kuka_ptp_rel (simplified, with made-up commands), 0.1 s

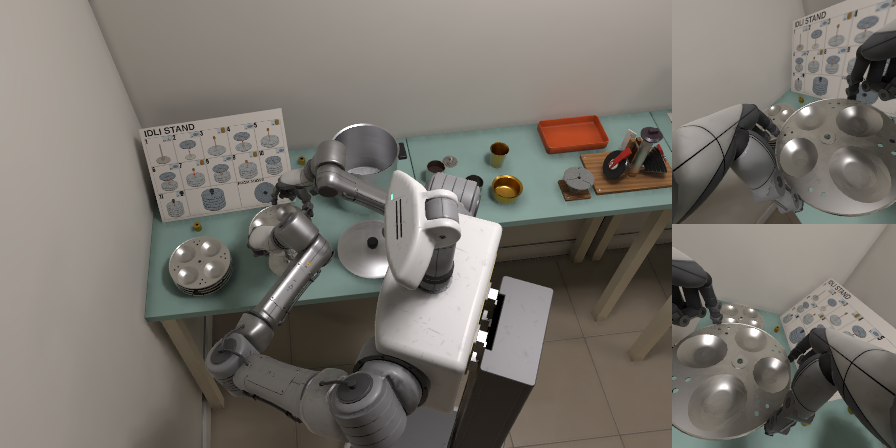R joints 2 28 2 128 30 -87 24, 522 -362 168, 1 18 -98, 100 -4 0, 64, tips 10 -4 134, 13 105 135, 7 47 77, -11 43 68. L joints 60 2 -80 97 19 -95 108, 521 -217 167, 2 -17 -99, -100 -7 0, 65, tips 10 4 133, 14 -107 135, 7 -47 76, -11 -44 68. Torso joints 899. Base. Camera -28 572 1564, 24 -54 -81, -94 -35 -5

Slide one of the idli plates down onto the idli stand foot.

R: PTP_REL {A1 -0.05, A2 -0.06, A3 -0.05, A4 -0.27, A5 -0.07, A6 0.29, A7 -0.15}
R: GRIP(48.3)
L: PTP_REL {A1 -0.08, A2 -0.07, A3 -0.10, A4 -0.19, A5 -0.10, A6 0.15, A7 0.02}
L: GRIP(50.2)
